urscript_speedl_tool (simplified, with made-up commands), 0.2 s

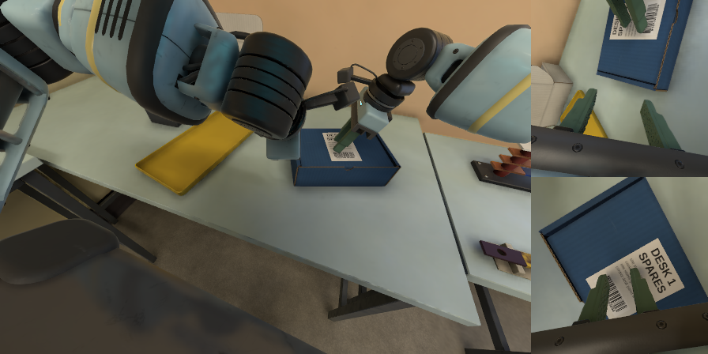R 189 295 370, -30 95 13, 28 -4 96, 29. L 55 229 310, 26 72 65, 0 67 -74, 59. Base. Head 22 49. Camera 393, 0 76 65, 100 0 0

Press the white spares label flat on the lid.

right: speedl(in_tool([-0.024, -0.035, 0.050, 0.00, 0.00, 0.00]), a=5)
right: rq_move(188)
left: speedl(in_tool([0.000, 0.000, 0.000, 0.00, 0.00, 0.00]), a=5)
left: rq_move(117)
set_base([0.000, 0.000, 0.00])
set_head([0.00, 0.00])
